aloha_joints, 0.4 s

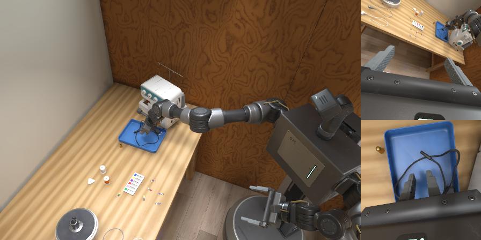R joints 93 9 110 64 47 1 55, 620 -658 77, 27 -38 -88, -69 -72 10, 24. L joints 95 45 -58 136 -63 -7 -33, 473 87 372, 45 -74 -51, -71 -64 29, 110. Torso joints 696. Base. Camera 958 385 1337, -34 -59 -73, -89 45 4
[1.659, 0.791, -1.012, 2.375, -1.106, -0.118, -0.569, 1.00, 1.627, 0.156, 1.921, 1.126, 0.814, 0.020, 0.959, 0.22, 0.696, 0.000, 0.000, 0.000]

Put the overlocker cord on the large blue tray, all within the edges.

[1.659, 0.790, -1.012, 2.374, -1.106, -0.119, -0.570, 1.00, 1.604, 0.190, 2.024, 0.939, 0.685, 0.248, 1.303, 0.22, 0.696, 0.000, 0.000, 0.000]
